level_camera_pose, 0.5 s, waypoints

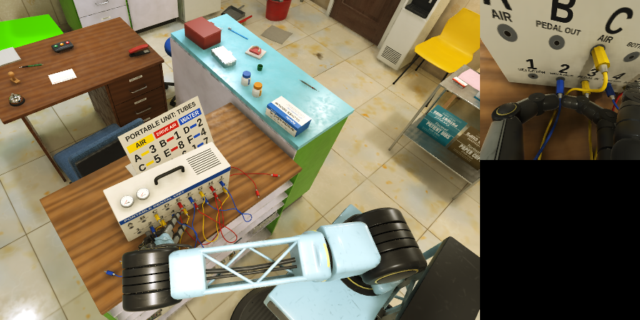R -238 1270 520, -34 60 72, 83 -16 53, 1, tips 0 -13 157, 30 120 161, 0 11 161, -30 120 161. Base. Camera 1303, 8 80 59, 100 -9 0
R441818380466560572583484553001t500500500i500500500m500500500r500500500 B500500500

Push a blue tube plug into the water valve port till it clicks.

R439817383466560572583484553000t500514491i500492506m500475484r500493506
